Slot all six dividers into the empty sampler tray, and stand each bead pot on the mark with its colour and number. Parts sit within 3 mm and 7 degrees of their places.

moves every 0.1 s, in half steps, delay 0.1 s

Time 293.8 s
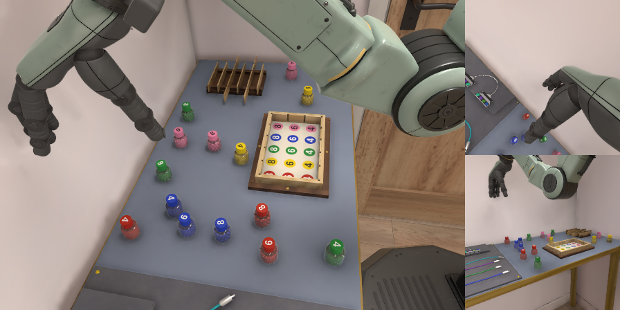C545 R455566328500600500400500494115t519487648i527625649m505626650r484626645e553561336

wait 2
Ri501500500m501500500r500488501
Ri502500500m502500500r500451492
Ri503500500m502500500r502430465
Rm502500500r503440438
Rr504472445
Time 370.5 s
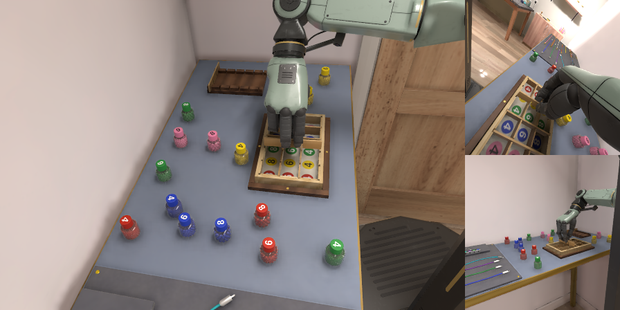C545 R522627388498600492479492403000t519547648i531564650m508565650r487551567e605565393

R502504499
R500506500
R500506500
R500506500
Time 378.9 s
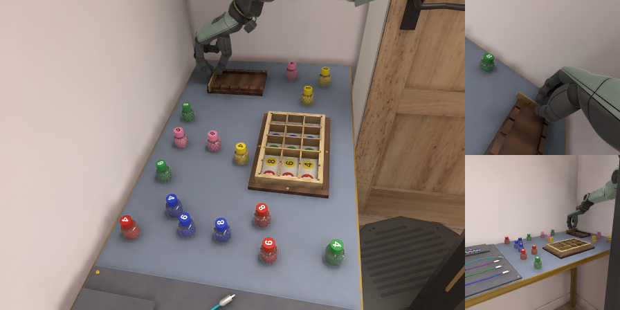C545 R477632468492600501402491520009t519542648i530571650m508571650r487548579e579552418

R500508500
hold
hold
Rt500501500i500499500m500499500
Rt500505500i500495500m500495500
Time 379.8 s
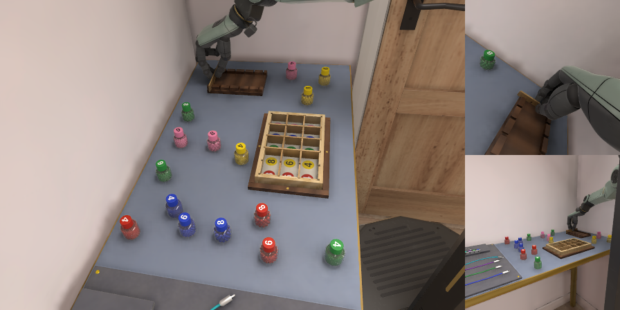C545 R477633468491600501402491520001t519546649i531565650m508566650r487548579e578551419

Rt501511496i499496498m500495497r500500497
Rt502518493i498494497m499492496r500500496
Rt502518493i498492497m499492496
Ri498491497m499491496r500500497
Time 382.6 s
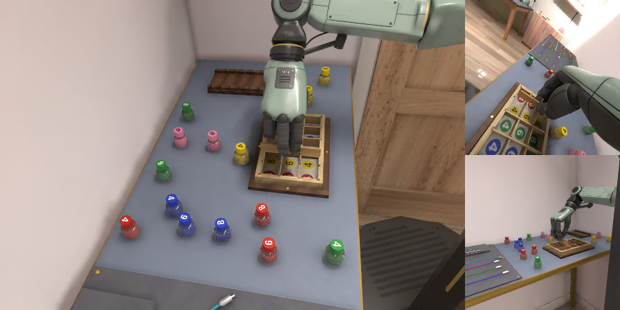C545 R521627378499600492480492402000t519548648i530565650m508565650r487552568e605566392

hold
R500500500
hold
hold
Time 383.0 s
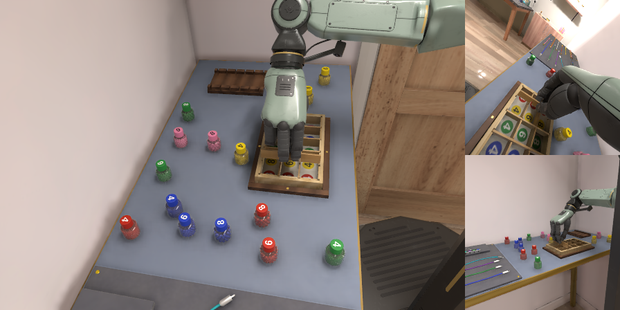C545 R521627378498600492480492402000t519548648i530565650m508565650r487552568e605566391

hold
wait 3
R500502500501498502500
R500504500
R500506500502500501500
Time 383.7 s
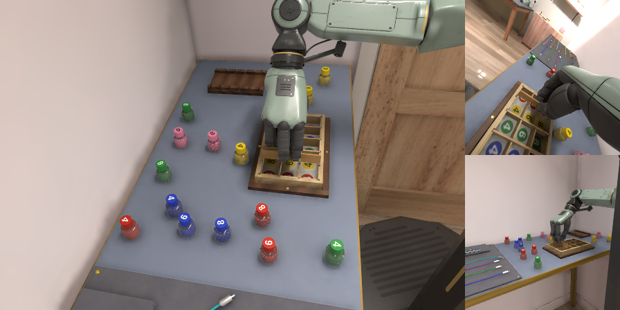C545 R520628378498600492481492402000t519548648i530565650m508565650r487552568e605566391

R500506500
R500506500
R500506500
R501504498
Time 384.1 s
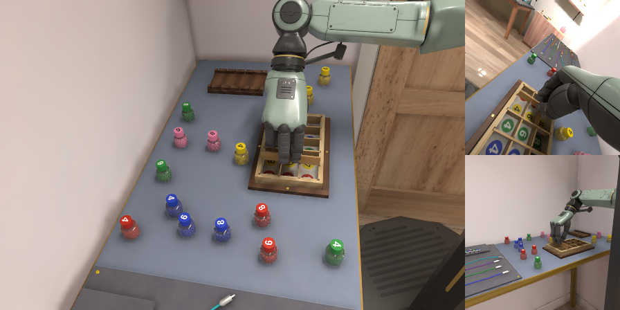C545 R520629378497600493480493402000t519548648i530565650m508565650r487552568e606566391

hold
R500502500
R500504500499500498500
R498504501499500496500
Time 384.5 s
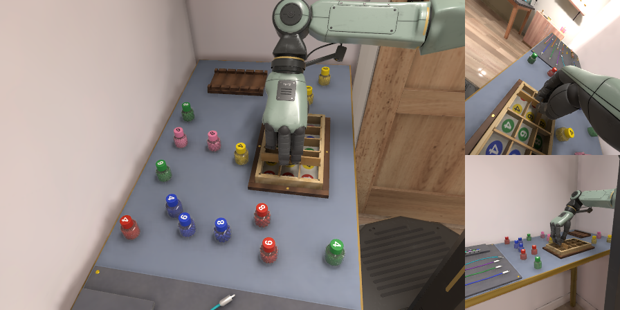C545 R521629378498600493480493402000t519548648i530565650m508565650r487552568e605566391

R498504501499500496500
hold
hold
hold
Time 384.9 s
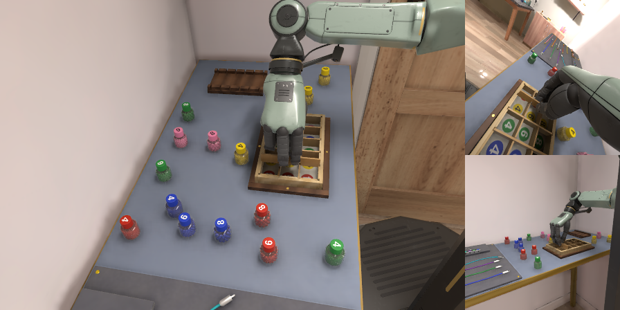C545 R520630378500600492480492402000t519548648i530565650m508565650r487552568e604565392

R500500500
hold
hold
R500504500
R500508500
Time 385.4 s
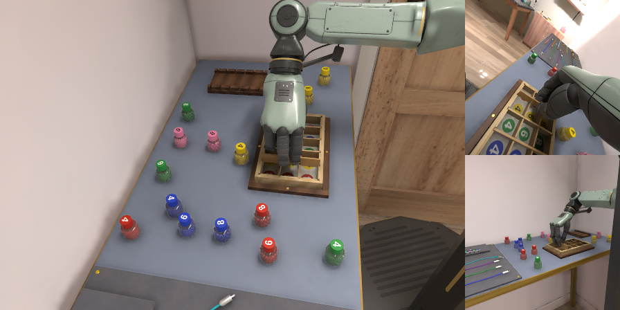C545 R520630378500600492480492402000t519548648i530565650m508565650r487552568e604565392

R500512500
R500512500
Rt501516494i499491496
hold
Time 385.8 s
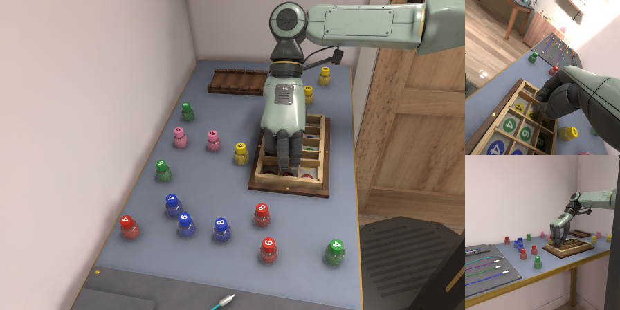C545 R520632378500600492480492402000t519548648i530565650m508565650r487552568e604565392

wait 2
Rt501511496i498494498m500495497
Rt500503499i500499499m500499499
Rt500499500i500501500m500501500
hold
Rt500499500i500501500m500501500
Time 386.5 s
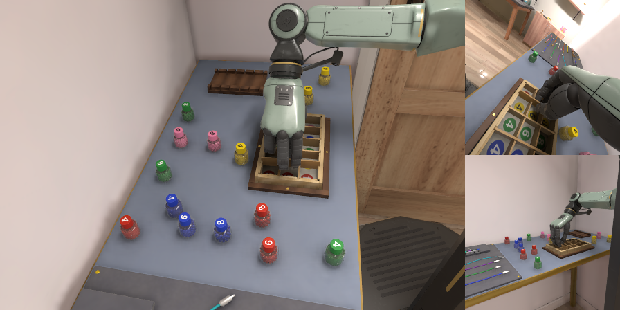C545 R520632378500600492480492402001t519546648i531566650m508567650r487552568e604565392

Rt500499500
Rt500496500i500504500m500504500
Rt500495500i500504500
Rt500497500m500504500r500499502
Ri500502500r500498506
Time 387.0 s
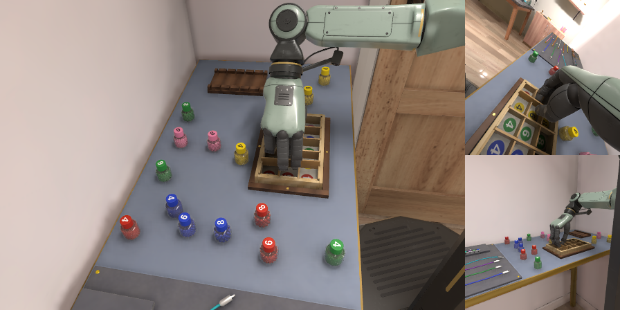C545 R520632378500600492480492402010t519542648i531570650m508571650r487552568e604565392

R500498500t500499500r500497508
R500490500r500498508
R501482502r500499506
R502482506
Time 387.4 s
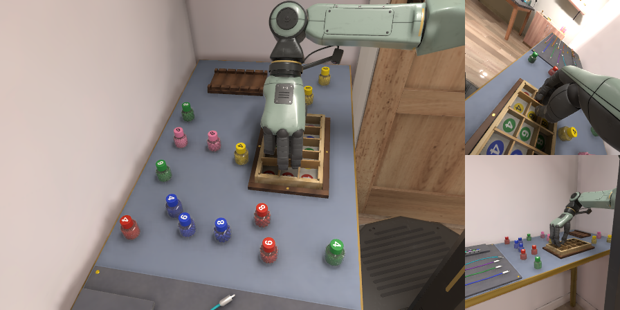C545 R520630378499600492480492402011t519541648i531571650m508572650r487549578e604565392

R503488512
R503494516498500501500
R503502518
R503512512
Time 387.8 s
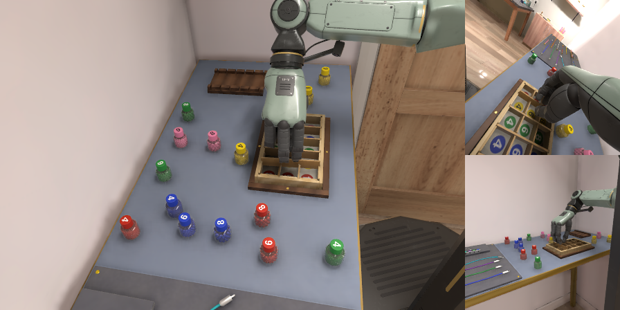C545 R521629381499600491480491402011t519541648i531571650m508572650r487549579e604565392

R501518504501500502500
R501520502
R501520502i499500500
R500514500
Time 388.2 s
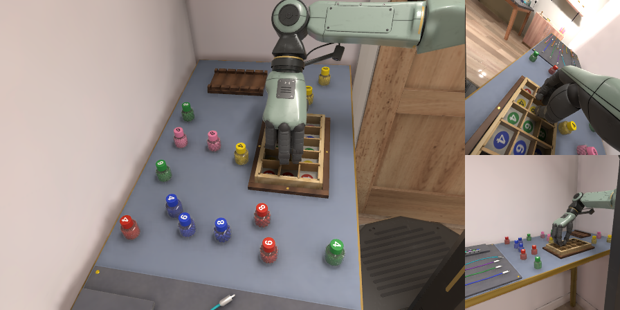C545 R521632381498600491480491402011t519541648i531572650m508570649r487549579e604565393

hold
Rm500502501
hold
R501504502t500496501i500503501m500506502
R499488502t500493501i500508501m500511502
R498470501t500493500i500508500m500512501
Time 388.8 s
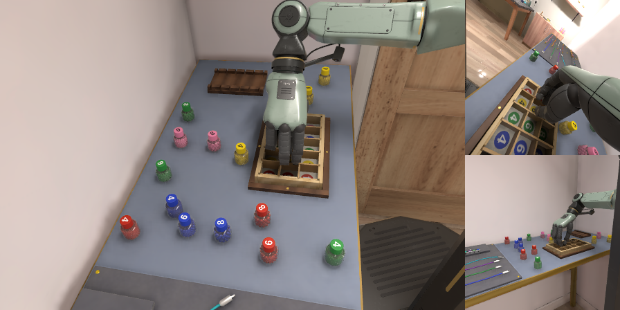C545 R521631382498600491480491402018t519538649i531575650m508575650r487549579e605565392

R500454500i500504500m500506500
R502450499m500500499
R500458500i500499500m500497500
R500470500
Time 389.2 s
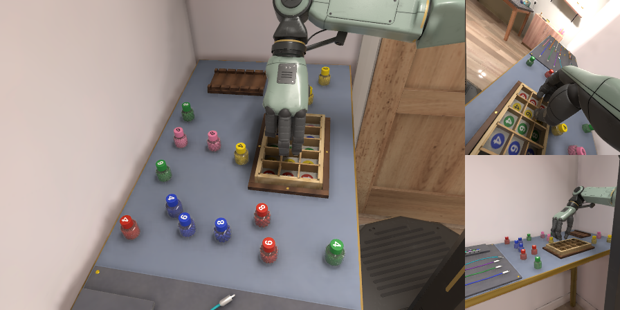C545 R521621382498600492480491402027t519534648i531579650m508580650r487549579e606566392

R498484501
hold
hold
hold
hold
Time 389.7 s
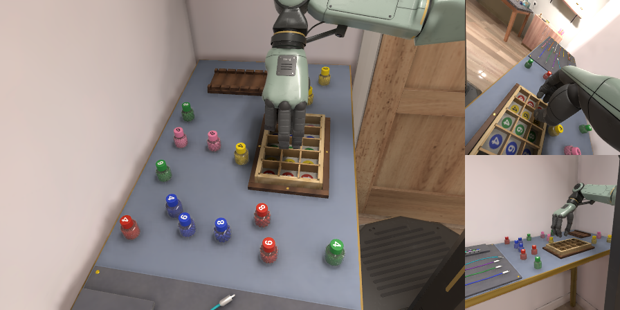C545 R521619382498600492480491402026t519533648i531579650m508579650r487549579e605565392

hold
R500498500e500510500
Re500520500
Re500524500
Re498526501
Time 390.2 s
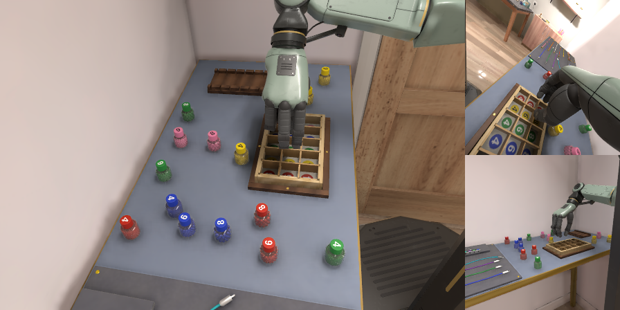C545 R521619382498600492480491402026t519533648i531579650m508579650r487549579e605569392

Re498530501
Re496536501
Re494538502
Re494538502
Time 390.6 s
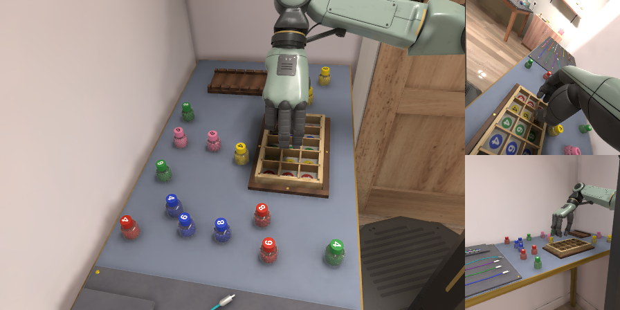C545 R521619382498600492480492402026t519533648i531579650m508579650r487549579e605577392

Re492538502
Re492538502
Re490538503
Re488538503
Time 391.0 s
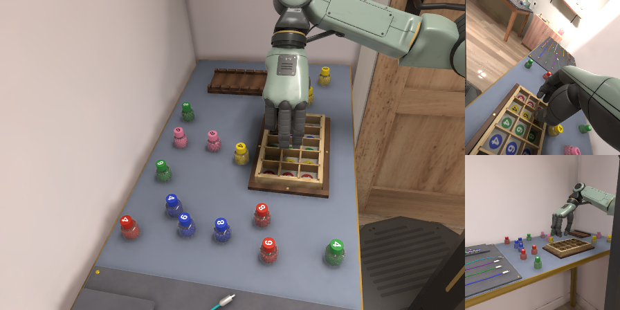C545 R521619382498600492480491402026t519533648i531579650m508579650r487549579e603585393

Re488536503
Re490532503
Re490528503
R500502500e492522502
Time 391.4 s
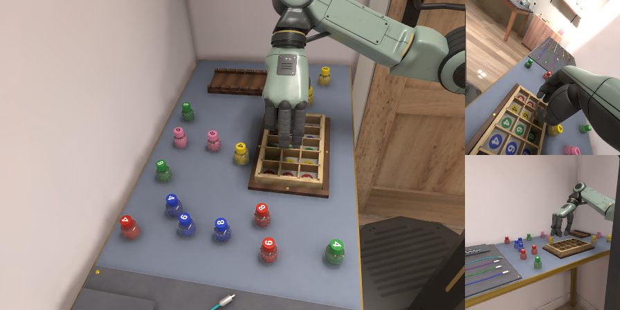C545 R521619382498600492480491402026t519533648i531579650m508579650r487549579e601593394

Re494516502
R500502500
Re498506501
hold
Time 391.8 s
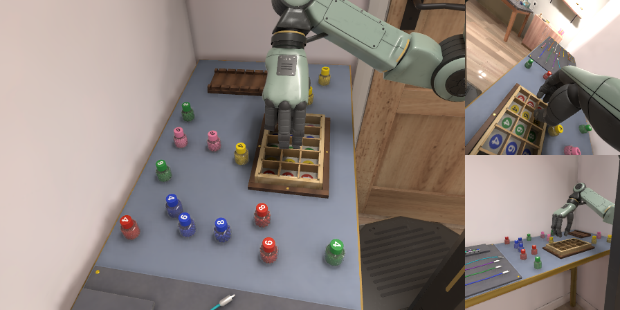C545 R521619382498600492480491402026t519533648i531579650m508579650r487549579e600595394

hold
hold
hold
R504502522500510500500
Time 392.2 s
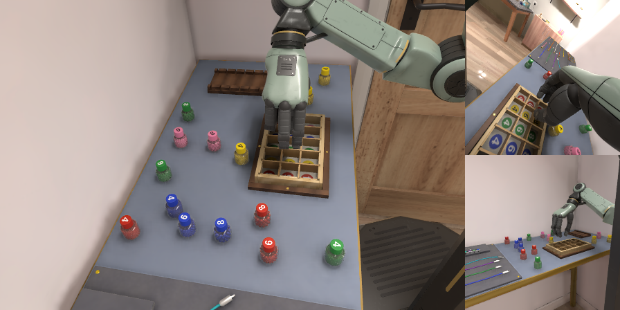C545 R521619382498600492479491403026t519534648i531579650m508579650r487549579e600595394

R507502546502520501500
R509502566504528501500
R513502580504536501500
R513502588505542503500
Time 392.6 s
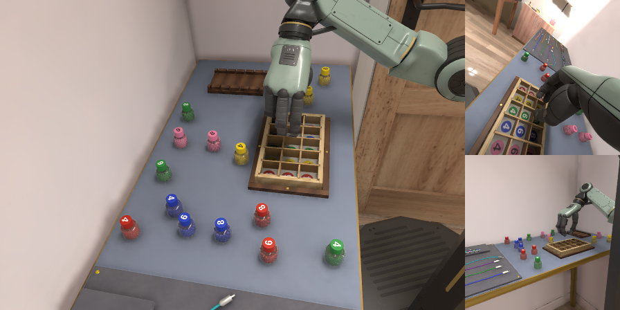C545 R523619398495600495456493410026t519533648i531579650m508579650r487549579e605596395

R512502590507546504500
R512502590507550504500
R513502588507550502500
R512502584509550502500
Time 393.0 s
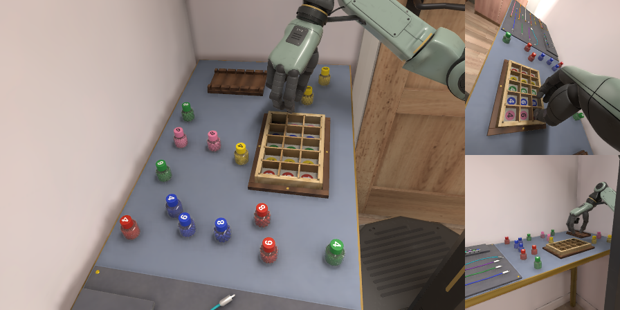C545 R526620416492600500429495429026t519533648i531579650m508579650r487549579e612597395

R512502582509550503500
R512504582509550503500
R510502585509550502500
R510502585507550502500
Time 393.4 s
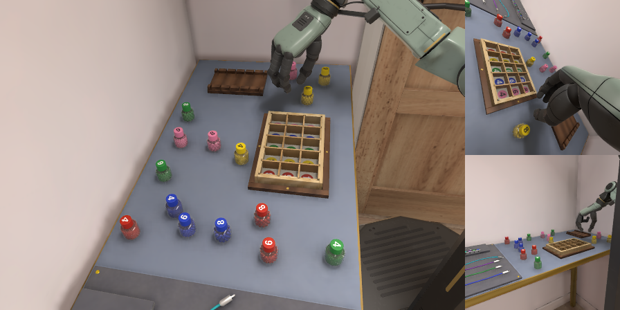C545 R529620437493599509406496465026t519533648i531579650m508579650r487549579e616598393

R511502586507550504500
R510502591509548503500
R511502593509548502500
R509504587507544502500
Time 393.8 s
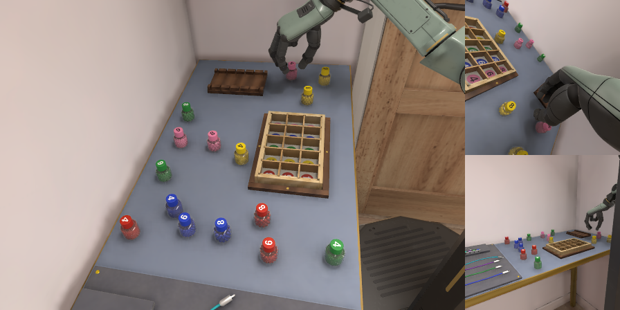C545 R531620455495599515400495497026t519533648i531579650m508579650r487549579e617598393

R508506577507536502500
R506514557507528502500
R504522534504520501500
R502516514
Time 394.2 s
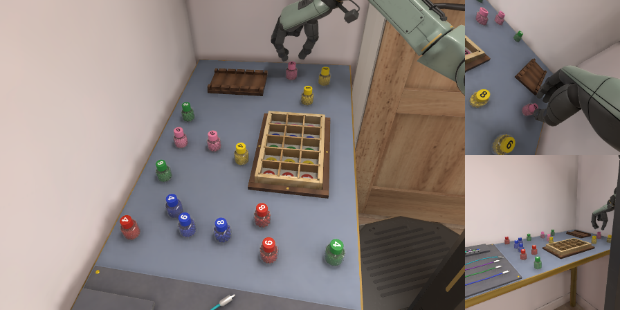C545 R533624468497598519402494519026t519533648i531579650m508579650r487549579e617598394

hold
hold
hold
hold
R499514498
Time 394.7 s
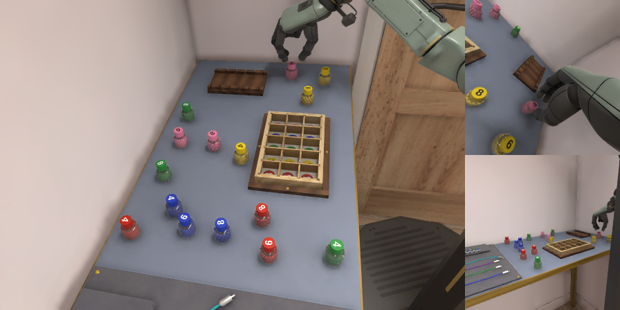C545 R533624469498598519402494520026t519533648i531579650m508579650r487549579e617598394

R498526499
R498528501
R500524500
R502514499
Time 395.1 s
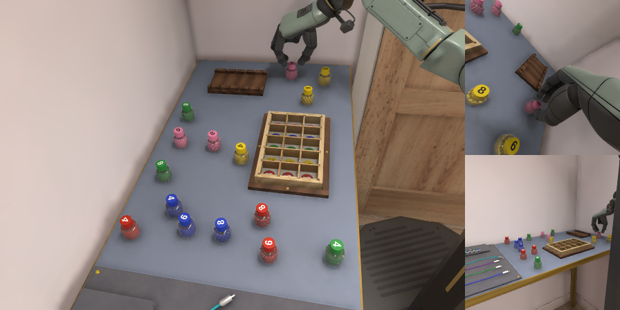C545 R532629468498598519402494520026t519533648i531579650m508579650r487549579e618598393

R500504500
hold
R500500500
Rt500501500i500498500m500498500
Rt500504500i500494500m500494500
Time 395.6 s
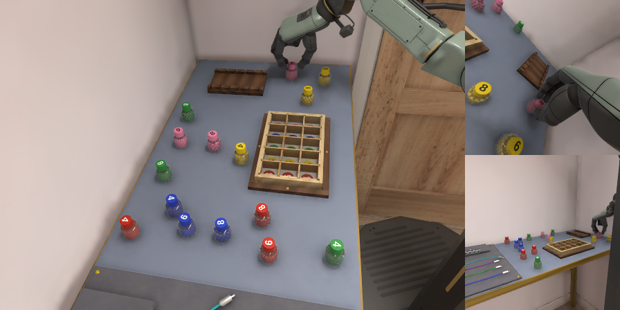C545 R533630468498598520402494520025t519534648i531578650m508578650r487549579e618598392

hold
Rt500504501i500494500m500494500
Rt500504501i500494500m500494500
Rt500499500i500499500m500494500
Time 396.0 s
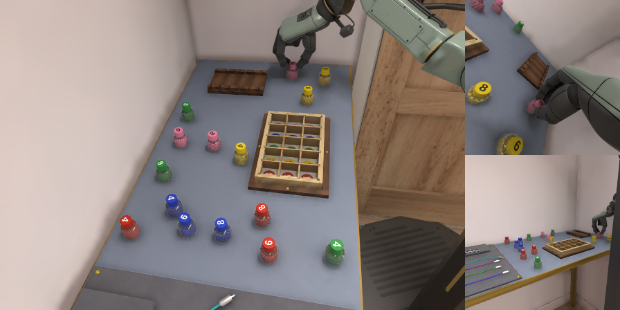C545 R533630468497598520402493520015t519537650i531571651m508571651r487549579e618598392

Rt501503499i500498499m500499499
Rt501508497i499496498m500498498r500500499
Rt501513497i499495499m500497498r500500496
Rt501511498
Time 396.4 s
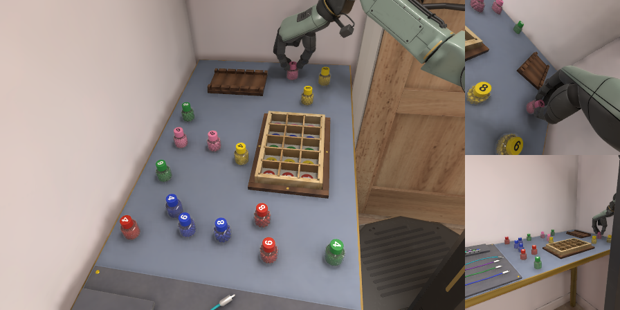C545 R533630468498598520402494520013t519538649i531571650m508570650r487549578e618598392

Rr500500496
Ri499495498r500500497
R500496500i499494498r500500497
R500478500t501510497m499495498r500501497
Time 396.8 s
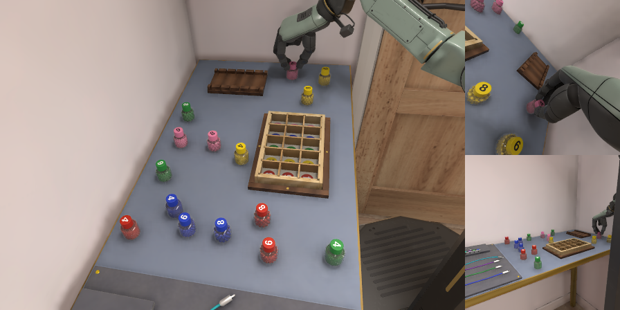C545 R533630468498598519402494520013t519539649i531571650m508571650r487549573e618598392

R499454498r500501497
R500434487500494500500r500501497
R502426470500484500500r500501497
R505446440500472500500t501511497
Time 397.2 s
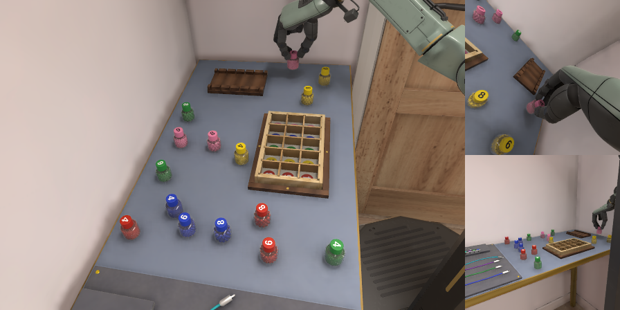C545 R533615463495598520401493511013t519539649i531571650m508570650r487550569e616598394

R510472414500464500500t502512497i499493498r500501498
R512488399500458500500m500495497r500501499
R511496397500456500500
R511502397498456499500
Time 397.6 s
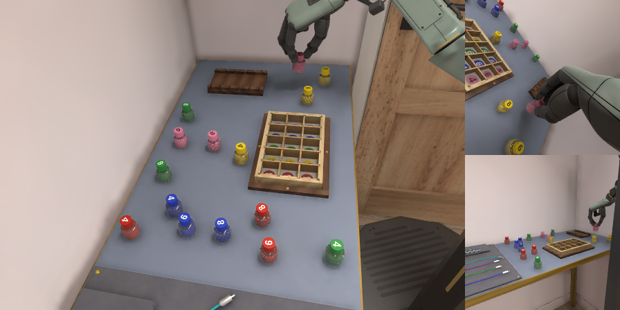C545 R535613444490598519402493484013t519539649i531571650m508570650r487551567e622598388

R511504397498456499500
R511504397498458501500
R511504397498462501500
R508512408498476499500
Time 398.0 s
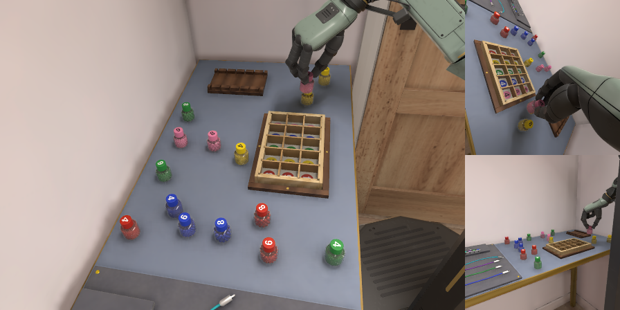C545 R537614419485598515412494453013t519539649i531571650m508570649r487551567e629598382

R507524423498488499500
R505536453498494501500
R503538480
R501526496
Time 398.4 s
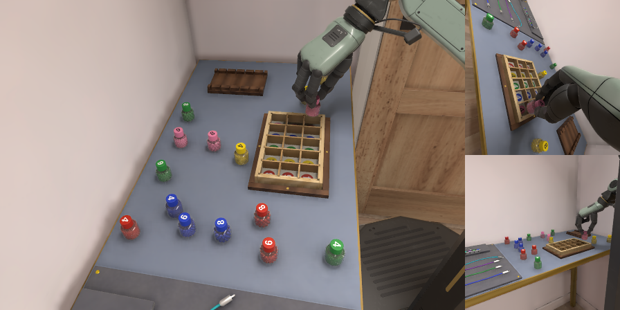C545 R538620410485598514414494450013t519539649i531571650m508570649r487551567e637597377

hold
R500500500
hold
hold
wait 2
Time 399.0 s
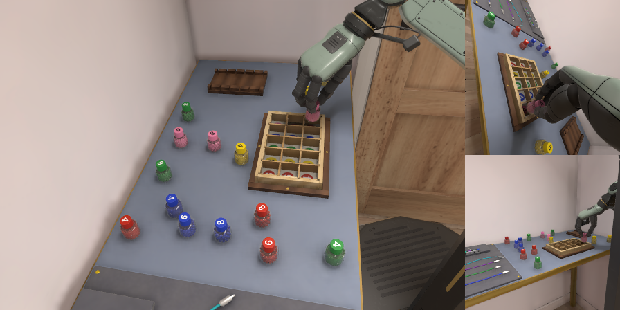C545 R538621410484598514414493450013t519539649i531571650m508570649r487551567e637596377

R498502501492500494500
R496506501486500489500
R496510501
R498516501
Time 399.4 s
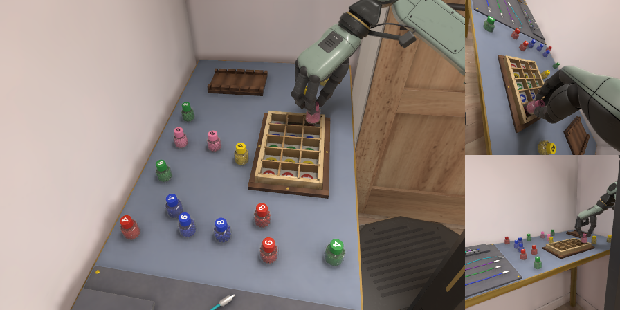C545 R537623410489599508413494450013t519539649i531571650m508570649r487551567e633597379

R502520499
R502520499500500500500
R500520500
R500516500
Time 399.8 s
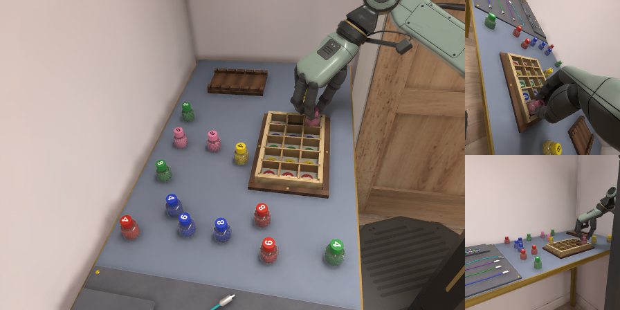C545 R537627410489599508413494450013t519539649i531571650m508570649r487551567e635597378

R500510500
R500506500m500496499
hold
hold
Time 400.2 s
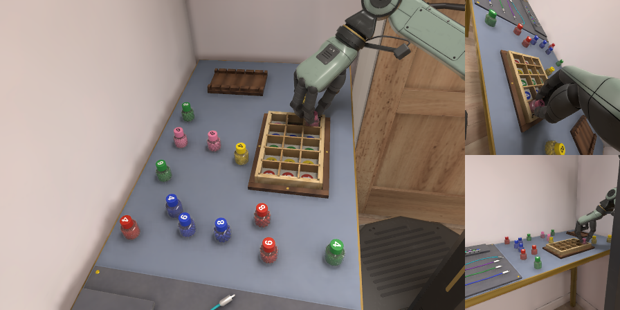C545 R537629410489599508413494450013t519539649i531571650m508571650r487551567e635597378

hold
Rt501506499i499496499m500498499
Rt500499500i500499500m500500499
Ri500501500m500501500
hold
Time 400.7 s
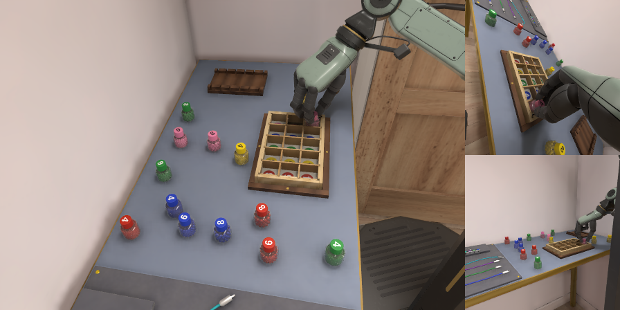C545 R537629410489599508413494450015t519537649i531572651m508571650r487551567e635597378

Rt500500499i500501500m500501501
Rt500499500i500502500m500502500
Rt500495500i500506500m500506500r500500501
Ri500507499m500507499r500498506
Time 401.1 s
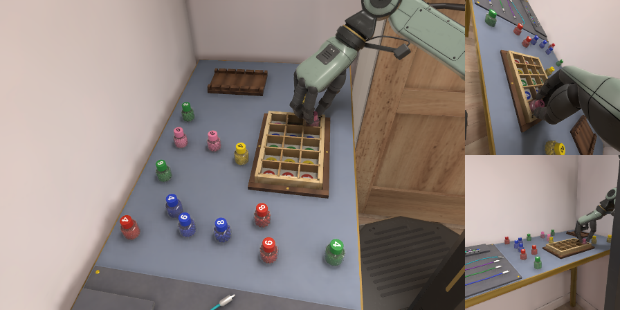C545 R537629410489599508413494450018t519536649i531574651m508573650r487551568e635597378

Rt501497500i500505500m500505500r500499506
Rt501500500i500501500m500502500r500499506
R499488498r500499506
R497466497r500499505
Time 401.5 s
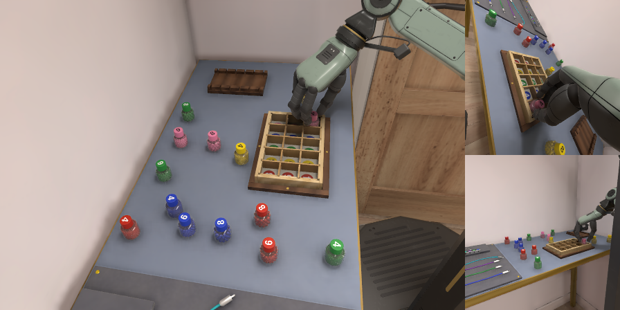C545 R537629410489599508413494450027t519533649i531579650m508579650r487550574e635597378

R479458485r500499504
R451466467498500499500
R428480453
R417492445498500499500
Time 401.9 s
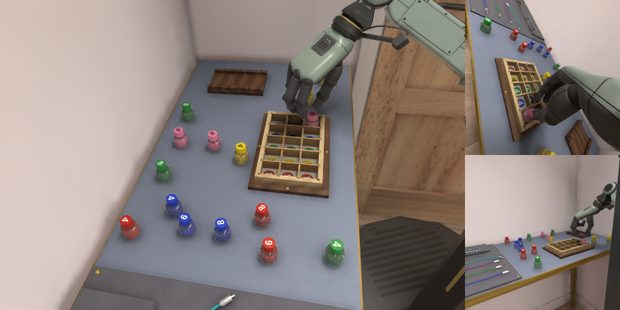C545 R530621405490599507413495450026t519533649i531578650m508579650r487549579e628598384

R414498440496500499500
R412498441494498500500
R412500441
R412500441496500501500
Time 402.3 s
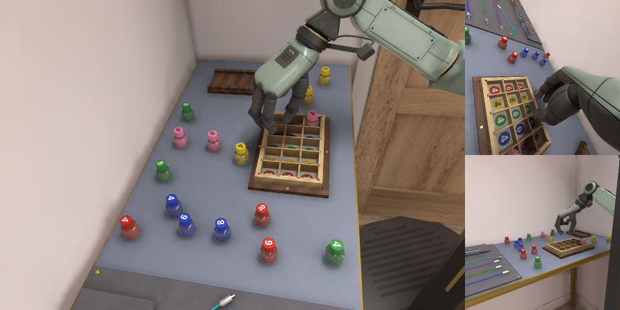C545 R511620392492600504414495450026t519533649i531578650m508579650r487549579e614598389

R414500440494500500500
R414500440
R412500441496500501500
R412500442494500502500
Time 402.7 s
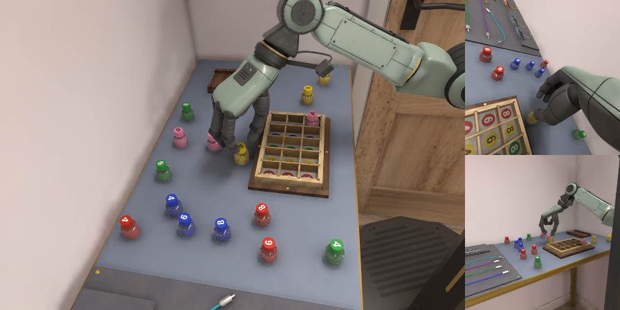C545 R489620376493600502414495450026t519533649i531578650m508579650r487549579e596595389

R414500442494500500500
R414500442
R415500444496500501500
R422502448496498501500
